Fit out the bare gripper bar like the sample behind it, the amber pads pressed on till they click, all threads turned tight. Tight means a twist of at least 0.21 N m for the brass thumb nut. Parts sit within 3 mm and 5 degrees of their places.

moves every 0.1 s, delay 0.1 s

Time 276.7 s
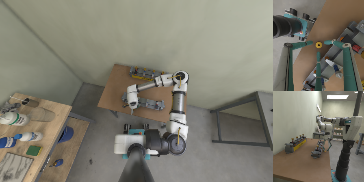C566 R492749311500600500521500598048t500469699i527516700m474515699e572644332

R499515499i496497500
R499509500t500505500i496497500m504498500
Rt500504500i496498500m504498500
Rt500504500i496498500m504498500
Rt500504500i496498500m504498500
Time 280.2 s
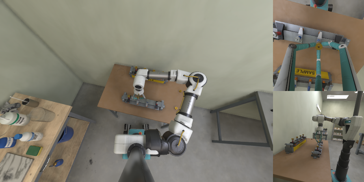C566 R504726332500600500415500552021t500484698i516509699m486508699e590635324

R499508499
R499506499i478488491m521491492
R499504499
hold
hold
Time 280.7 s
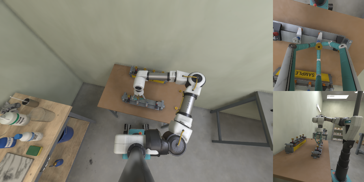C566 R504730332500600500415500552021t500484698i516509699m486509699e590637324

R499500498500524499500
R499500498500549499500
R499500498500567500500e501494498
R499500498500572500500
R498500498500574500500i477490491m520489492
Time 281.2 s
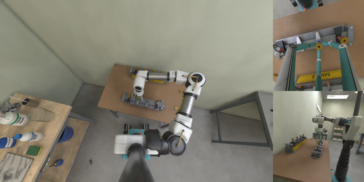C566 R504729332500600500454500589021t500484698i516508699m487509699e590636324

R498500498500575500500
R498500498500575500500e499493499
R498500498500575500500
R497500499500575500500
R497500499500575500500e498492499
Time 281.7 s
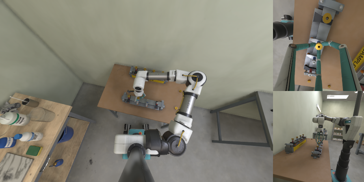C566 R503730332500600500557500582021t500484698i516509699m487509699e589633324

R498500499500575500500
R498500500500575500500
R498500500500575500500e498490498
R498500500500575500500
R498500500500575500500
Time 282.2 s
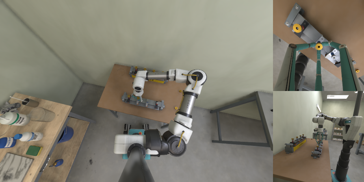C566 R503729332500600500599500487021t500484698i516509699m487509699e587629324

R498500500500575500500
R499500501500575500500e498490498
R499500501500575500500
R499500500500575500500t501512497i476490491
R500500500500575500500e497488497
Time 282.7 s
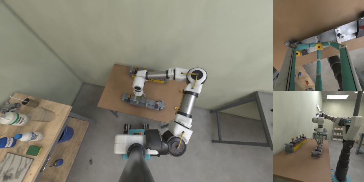C566 R503730333500600500534500406021t500484698i516509699m487509699e585625324

R500500500500575500500
R500500500500575500500
R500500499500575500500e496487496
R500500499500576500500
R500500499500576500500
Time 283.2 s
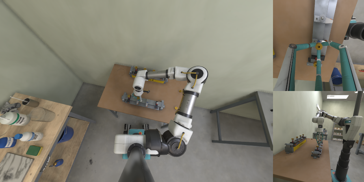C566 R503730333500600500432500426021t500484699i516509699m487509699e583620322

R500500499500571500500e493484495
R500500499500551500500
hold
hold
hold
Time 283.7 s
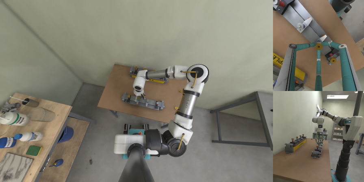C566 R504730333500600500400500494021t500484699i516509699m487509699e580613321

hold
hold
R499500499500494500500t500506498i488495496m510494496
R499500499500485500500t500501500i500500501m500500501
R499500499500465499500t500499500i501500500m499501500
R498500499500446499500t500498500i502500500m499501500
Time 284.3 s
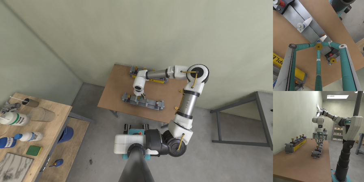C566 R504730333500600500401500490022t500483699i516510699m485509699e581614321

R498500499500432500500t500498500i502500499m500502499
R498499498500426500500t500497500i502500500m499502500e510515503
R498498498500425500500i502501500
R498499498501425500500i501501500m498501500
R498499498501425500500
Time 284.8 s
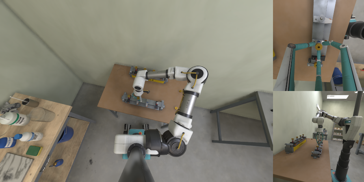C566 R503730332500600500448500415029t500480699i519511700m483511699e583620322

R499499498500425500500t500499500m498500500e508515502
R500499498500424500500t500498500
R499499498500424500500
R499499499500424500500m499500500e507512501
R499499499500425500500
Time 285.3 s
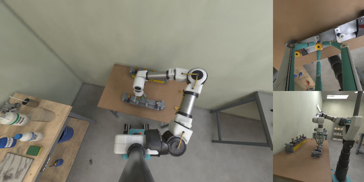C566 R503730332500600500552500415032t500478699i520511699m481511699e586626323

R499499499500425500500
R499499499500425500500e507509500
R500499499500425500500
R499499499501424500500
R499499499500424500500
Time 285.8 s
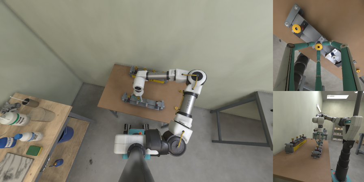C566 R503730332500600500600500508033t500477699i520511699m480511699e587630324

R499499499500424500500e505509500
R500499500500425500500
R500499499500425500500
R499499499500425500500e503509500
R499499499500425500500
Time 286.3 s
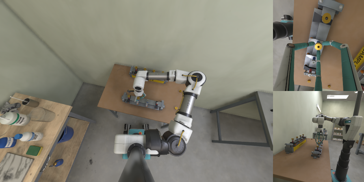C566 R504730332500600500538500593033t500477699i520511699m480511699e589634324

R499499500500424500500e502507500
R499499499500424500500
R498499499500424500500
R498500499500429500500e502506500
R499499500501449500500
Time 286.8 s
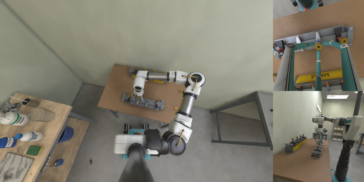C566 R503730332500600500435500576033t500477699i520511699m480511699e590638325

R499499499
hold
R499499499500497499500
hold
hold
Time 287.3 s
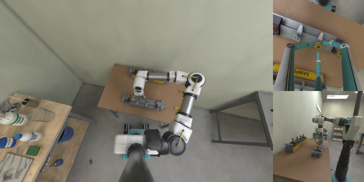C566 R503730332500600500408500540033t500477699i520511699m480511699e590638325

hold
R499499499500508500500t500504500i496498500m504498500
R499499499500519500500
R499499499500539500500i496498500m504498500
R499499499500556500500t500504500i496498500m504498500e503495498
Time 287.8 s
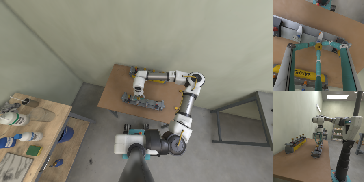C566 R503730332500600500412500547027t500481699i517510699m483510699e589638325

R499499498500568500500i499500500m500499500
R499499498501574500500t500502500i496498499m503498499
R498499498501576500500t500507497i487493495m510494496
R498499499500576500500t500513495i479489492m518489493e502492498
R499499499500576500500t500515494i478489491m520489492
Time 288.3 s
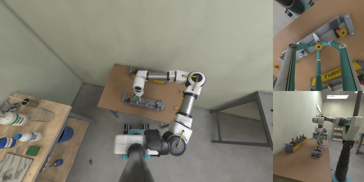C566 R504729332500600500485500599023t500482699i516509700m485509699e589635324

R499499499500576500500
R498499499501576500500
R498498499501576500500e501491498
R499498499500576500500i479488491
R499498499500576500500t500511497i482490493m517493494
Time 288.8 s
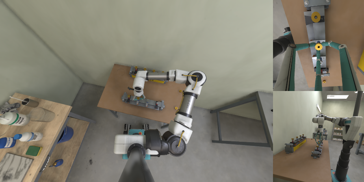C566 R503730332500600500582500558021t500483698i515509699m486508699e588632324

R499499500500576500500t500513496i480489492m518492493e499491498
R499499500500576500500
R499498499500577500500
R499499499501577500500t500514495i479489491m520491492e497490498
R499499499500576500500
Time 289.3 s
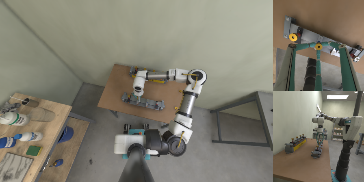C566 R503730332500600500588500452021t500483698i516508699m486508699e587628324

R499498499500576500500e496486497
R499498499500576500500
R500498499500576500500
R500499499500576500500
R500499499500576500500e495485496
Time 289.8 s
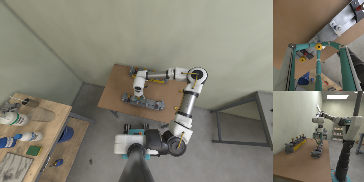C566 R503730332500600500496500400021t500483698i516508699m486508699e585623323

R499498499500576500500
R499498498500576499500
R499498498500576500500
R499499498500572500500
R499498498500552500500
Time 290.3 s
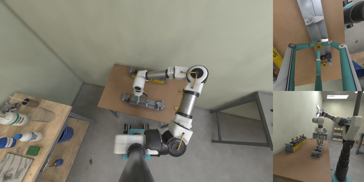C566 R503730332500600500409500459021t500483698i516508699m486508699e581616321

hold
hold
R499498499500503500500
hold
Rt500513496i478489491m520492492
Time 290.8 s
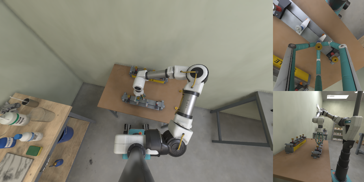C566 R504730332500600500400500503021t500483698i516508699m486508699e580614321

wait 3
R498498498
hold
hold
R498497498500494500500t500507498i489494496m510496497
R498497498500485500500t500501500i500500501m501500500
R498498498500465500500t500499500i501500500m499501500e505507501
R498498499500445500500t500499500i502500500
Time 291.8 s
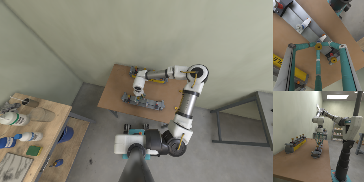C566 R503730332500600500400500493024t500482699i516510700m484508699e580614321

R498499499500432500500t500498499i502501499m500502499
R499499499500426500500
R499499499500424500500e509516503
R499499499501423500500
R499499499501423500500i501500500m498501500
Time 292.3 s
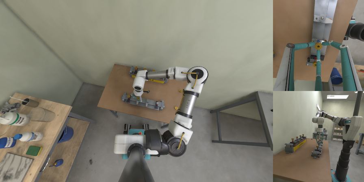C566 R503730332500600500451499413028t500479698i518510699m484510698e583620322

R499500498500424500500t500500501e507514502
R499499499500424499500
R499499499500424499500t500499501i501501501m499501501
R499499499501423500500m499501501e507513501
R500499499500423500500t500498501
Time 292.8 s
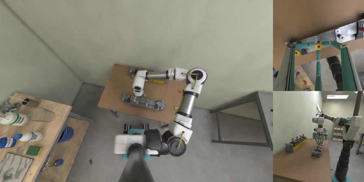C566 R503730332500600500557500418031t500479699i520511699m481511699e585626323

R500499498500423500500m499500500
R499499498500424500500e507509500
R499500499500424500500
R499499499500424500500
R499499499500423500500
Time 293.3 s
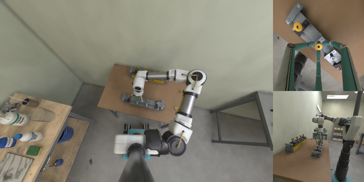C566 R503730332500600500599500515033t500477700i520511700m480511699e587630324

R499499499500423500500e504509500
R500499500500423500500
R500499499500424500500
R499499499500424500500e504509500
R499499499500424500500
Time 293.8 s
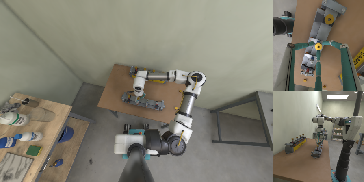C566 R504730332500600500529500596033t500477700i520511700m480511699e589634324

R499499499500423500500
R499499499500423500500e504507499
R499499500500423500500
R498499500500427500500
R498498499500448500500e501504500
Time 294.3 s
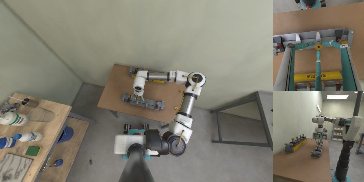C566 R503729332500600500427500568033t500477700i520511700m480511699e590636324

hold
R499499499501490499500
hold
hold
R499499499500500500500
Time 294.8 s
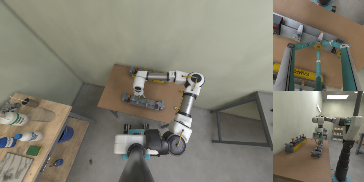C566 R503730332500600500408500539033t500477700i520511700m480511699e589638325

hold
R499499499500504500500t500505500i495497500m504498500
R499499499500512500500
R499499499500528500500t500505500i495497500m504498500
R499499499500547500500t500505500i499500499m504498500
R499499499500563500500t500503499i495498498m503498499e502494498
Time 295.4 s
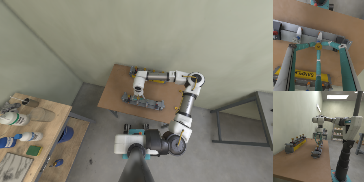C566 R503730332500600500417500556025t500482700i517509700m484510700e589638325

R499499499500572500500t500509497i487493495m510493496
R498499499501575500500t500514494i479489492m517489493
R498499498500576500500t500512496i483491494m513492495
R498499499500576500500e500493499
R499499499500576500500m514493495
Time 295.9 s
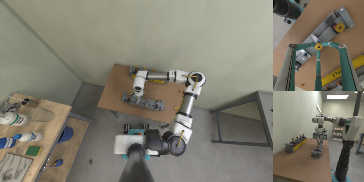C566 R503729332500600500507500600021t500483699i515509699m485508699e589635324

R498499499501576500500
R498499499501576500500e500492498
R499499499500576500500
R499499499500576500500t500512496i483490494m515492495e501489497
R499499499500576500500t500514495i481489492m517491493
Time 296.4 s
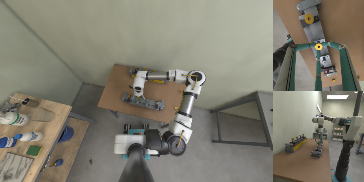C566 R503730332500600500592500539021t500483699i516509699m486509699e588632324

R498498499500576500500
R499499499500576500500t500515495i479488492m518490493
R499498500500576500500e497491498
R499498499500576500500
R499499499500576500500t500515495i478488491m519489492
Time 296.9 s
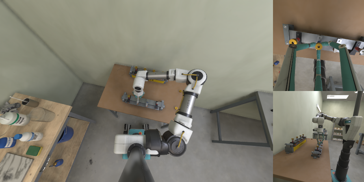C566 R503730332500600500576500435021t500484699i516508699m486509699e587628324

R499499499500576500500e497487497
R499499499500576500500
R499498499500576499500
R499498499500576500500
R499499499500576500500e495487497
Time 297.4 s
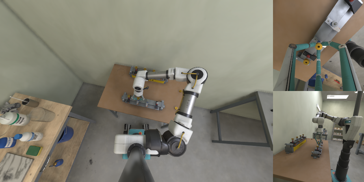C566 R503730332500600500475500403021t500484699i516508699m486508699e585623323

R499499499500576500500
R499498498500576500500
R499498499500576500500e493483495
R499498498500563500500
R499498498500539500500
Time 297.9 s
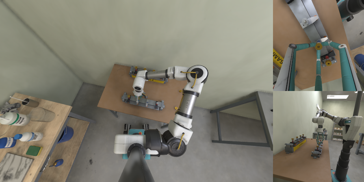C566 R503730332500600500402500478021t500484699i516508699m486508699e581617321

hold
hold
hold
Rm519491493
Rt500512496i484490494m515493495
R498498499500494500500t500504499i494497499m505498499
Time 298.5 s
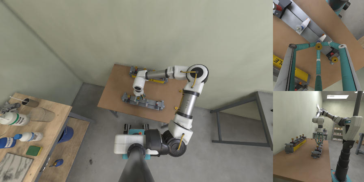C566 R503730332500600500400500502021t500484699i515508699m486508699e580614321

R498498499500485500500t500499500i501500500m499500500
R498499499500465500500t500499500i501501500
R498499499500446500500t500499500i502501500m499501500
R499499499500432500500t500499500i502501500m499502500
R499499499500426500500t500498500i502501500e509515503
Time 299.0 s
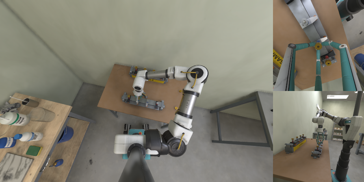C566 R503730332500600500409500459026t500481699i517510700m484509699e582617322

R499499499501424500500
R499499499501424500500i501500500
R499500498501424500500t500499500i501500500m499501500
R499500499500423499500t500499500m498501500e508513502
R499499498500423499500t500499500i501501500
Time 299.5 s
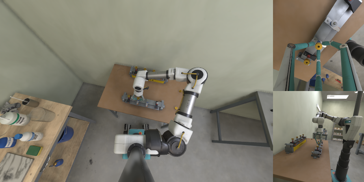C566 R503730332499600500495500400030t500478699i519511700m482510699e585624323

R499499499500424500500t500499500
R499499498500424500500e507513501
R500500499500424500500
R499499499500423500500e506508500
R499499499500423500500
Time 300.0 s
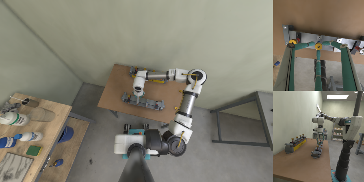C566 R503730332500600500588500452033t500477699i520511700m481511699e586629324

R499499499500424500500
R499499499500424500500
R500499499500424500500e505509500
R499499499500423500500
R500499499500423500500
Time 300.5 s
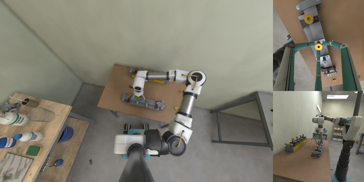C566 R503730332500600500582500557033t500477699i520511700m481511699e588633324

R499499499500424500500e504509500
R499499499500424500500
R499499500500424500500e505505499
R499499499500424500500
R499499499500424500500
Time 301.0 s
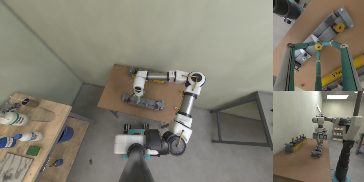C566 R504730332500600500485500599033t500477699i520511700m481511699e589635324

R498498499500423500500e503507500
R498499499500427500500
R498499500500448500500
hold
R499499499500490500500
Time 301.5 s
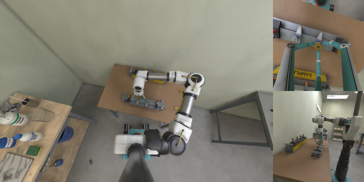C566 R503730332500600500410500543033t500477699i520511700m481511699e590638325

hold
hold
hold
R499500499500508499500t500504500i495497500m504498500
R499500499500518499500
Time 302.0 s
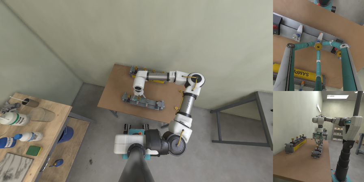C566 R503730332500600500408500539033t500477699i520511700m481511699e590639325

R499499499500538500500t500504500i495497500m504498500e500497499
R499499499501556500500t500504500i499500499m504498500
R500499499501569500500t500501500i498499499m501499500e501493498
R499500498500574500500t500507498i490495497m508494497
R499499499500576500500t500512496i482490494m515490494
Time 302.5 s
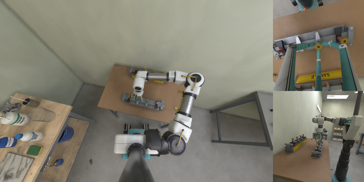C566 R503731333500600500453500588025t500481700i517509700m485510700e589638325

R499499499500576500500t500514495i480491493m517489493e501493498
R499499499500576500500t500510497i484494495m514491495
R499499498500576500500t500511496i483495494m514490494
R499499499500576500500t500509497i484496495m513490495e500491498
R499499499500576500500i483496495
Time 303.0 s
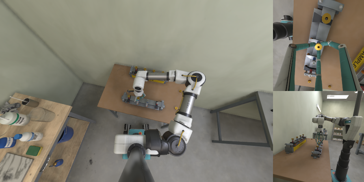C566 R503730332500600500558500581021t500483699i515507699m486510699e588634324

R499498498501576500500
R499499498500576500500
R499499498500576500500e499491498
R499499498500576500500t500511496i481494493m515488493
R499498498500576500500t500513496i479493493m517487492
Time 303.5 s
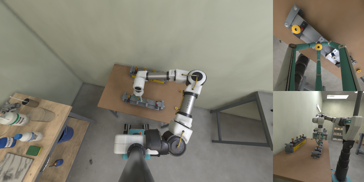C566 R503730332500600500599500484021t500483699i515507699m485509699e587631324

R498498498500576500500t500511497i481495494m515489494e498490498
R498498498500576500500t500513496i479494493m517488493
R498499498500576500500t500515495i477493492m519486491
R498499499500576500500e497490498
R498498499500576500500
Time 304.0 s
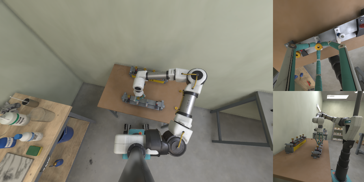C566 R503731332500600500530500405021t500483699i515507699m485509699e586626323

R498498499500576500500e496486497
R498498499500576500500
R498498499500576500500
R498499500500576500500e495486496
R498498500501576500500
